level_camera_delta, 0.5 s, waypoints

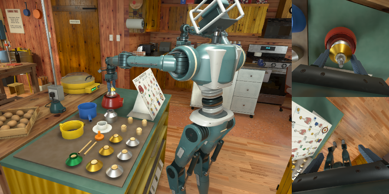R 289 191 1390, 0 100 0, 83 0 56, 110. L -247 427 1271, 0 100 0, 28 0 96, 67. Base. Camera 566, 1 36 93, 100 -3 0

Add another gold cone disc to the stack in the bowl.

R500500500 L500521500500500500490 B500500500
